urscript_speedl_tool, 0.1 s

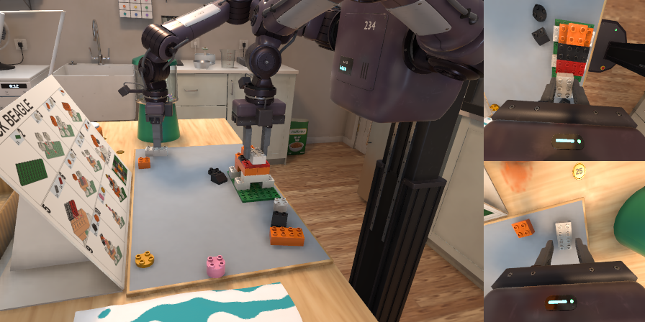R -232 355 920, 0 100 0, -13 0 99, 44. L 46 292 709, 0 100 0, 96 0 30, 30. Base. Camera 410, 2 41 91, 100 -5 0

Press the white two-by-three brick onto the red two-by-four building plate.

speedl(in_tool([0.000, 0.000, 0.000, 0.00, 0.00, 0.00]), a=5) # right
rq_move(154) # right
speedl(in_tool([0.058, 0.029, 0.039, -0.02, -0.01, 0.08]), a=5) # left
rq_move(255) # left
set_base([0.000, 0.000, 0.00])
